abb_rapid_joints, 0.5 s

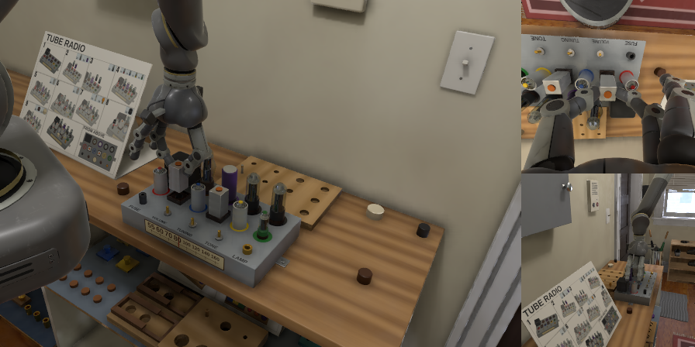R joints -7 36 25 122 -34 31 -66, 443 231 144, -2 5 -100, -33 94 5, 23, tips 0 -25 175, 30 95 176, 0 21 177, -30 95 176. Torso joints 885. Base. Camera 53 -463 610, 57 63 -52, 77 -63 7
MoveAbsJ [-7.3,35.6,25.1,122.1,-33.5,31.4,-66.1], vmax, fine, tool0;
g_MoveTo 23.3;
Set_thumb [0.0,-25.1,175.2];
Set_index [30.3,95.2,176.2];
Set_middle [0.0,21.5,177.3];
Set_ring [-30.3,94.9,176.1];
Set_torso [884.7];
Set_base [0.0,0.0,0.0];

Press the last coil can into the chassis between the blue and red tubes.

MoveAbsJ [-7.4,35.9,24.8,122.3,-33.7,30.6,-65.8], vmax, fine, tool0;
g_MoveTo 8.6;
Set_thumb [0.0,-3.1,166.2];
Set_index [30.3,94.8,176.4];
Set_middle [0.0,-12.1,160.9];
Set_ring [-30.3,94.5,176.3];
